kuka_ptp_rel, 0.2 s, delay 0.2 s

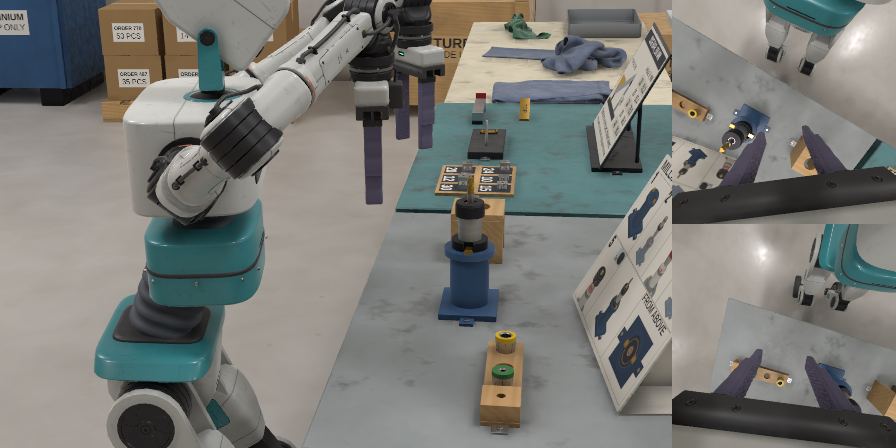R joints 140 56 -100 108 127 -111 56, 340 -269 299, 0 0 -100, 0 100 0, 76. L joints 123 19 -88 85 -59 104 -80, 413 58 285, 0 0 -100, -49 87 0, 65. Torso joints 333. Base. Camera 337 -1846 805, -3 94 -34, 100 2 -3

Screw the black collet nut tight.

END
